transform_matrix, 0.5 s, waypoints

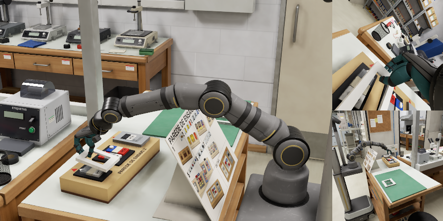R 697 70 115, 7 -11 -99, 99 -14 9, 18, tips 13 24 104, 17 55 105, 3 56 105. Base. Camera 18 1205 793, 31 -87 -38, -94 -33 0
matrix: 0.145 0.987 0.072 0.697 0.984 -0.137 -0.114 0.070 -0.102 0.087 -0.991 0.115; gripper: 0.018; thumb: 0.013 0.024 0.104; index: 0.017 0.055 0.105; middle: 0.003 0.056 0.105
base: 0.000 0.000 0.000

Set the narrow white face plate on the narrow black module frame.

matrix: 0.099 0.991 0.085 0.708 0.990 -0.090 -0.107 0.096 -0.099 0.095 -0.991 0.096; gripper: 0.004; thumb: 0.014 0.042 0.098; index: 0.017 0.045 0.102; middle: 0.004 0.049 0.103
